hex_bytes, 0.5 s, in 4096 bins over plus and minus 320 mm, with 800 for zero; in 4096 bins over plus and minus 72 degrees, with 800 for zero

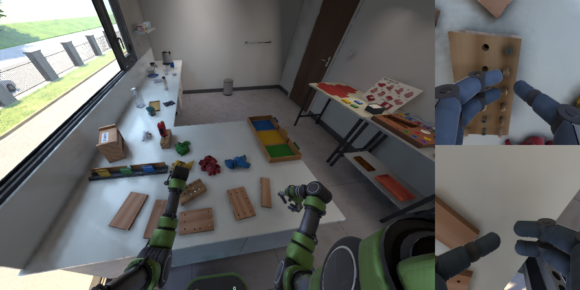R 393 806 360, 1 100 -3, 66 -3 -75, 14, tips 0 -16 130, 12 15 130, -12 14 130. L -220 803 478, 0 100 3, -56 -3 83, 13, tips 0 16 145, 12 -14 146, -12 -14 147. Base. Head -6 43. Camera 1710, 0 69 73, 100 0 0

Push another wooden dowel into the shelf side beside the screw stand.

7FE8017FF800800800E458008008008008008008008008008047F984D800800800E66800800800800800800800800800800800800800800
